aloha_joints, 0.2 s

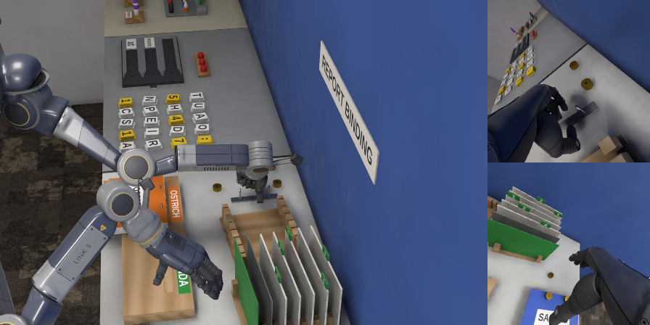R joints 43 72 -57 101 49 -97 39, 539 -203 1095, 0 0 -100, 100 0 0, 96, tips 15 -12 123, 21 106 124, 4 106 125, -13 107 122, -28 104 102. L joints -4 64 39 28 -71 -88 94, 619 373 872, 0 0 -100, 26 -96 0, 17, tips 17 -24 106, 17 -69 107, 6 -44 74, -10 -40 66, -21 -40 59. Torso joints 610. Base. Camera 779 -1235 2135, -10 81 -58, 99 12 0
[-0.066, 1.116, 0.686, 0.485, -1.247, -1.539, 1.636, 0.18, 0.017, -0.024, 0.106, 0.017, -0.069, 0.107, 0.006, -0.044, 0.074, -0.010, -0.040, 0.066, -0.021, -0.040, 0.059, 0.746, 1.262, -0.993, 1.768, 0.855, -1.701, 0.675, 1.00, 0.015, -0.012, 0.123, 0.021, 0.106, 0.124, 0.004, 0.106, 0.125, -0.013, 0.107, 0.122, -0.028, 0.104, 0.102, 0.610, 0.000, 0.000, 0.000]

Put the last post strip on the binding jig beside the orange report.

[-0.054, 1.108, 0.685, 0.454, -1.241, -1.514, 1.662, 0.18, 0.017, -0.024, 0.106, 0.016, -0.070, 0.108, 0.006, -0.043, 0.074, -0.010, -0.040, 0.066, -0.022, -0.040, 0.058, 0.747, 1.262, -0.993, 1.769, 0.855, -1.701, 0.675, 1.00, 0.015, -0.012, 0.123, 0.021, 0.106, 0.124, 0.004, 0.106, 0.125, -0.013, 0.107, 0.122, -0.028, 0.104, 0.102, 0.610, 0.000, 0.000, 0.000]
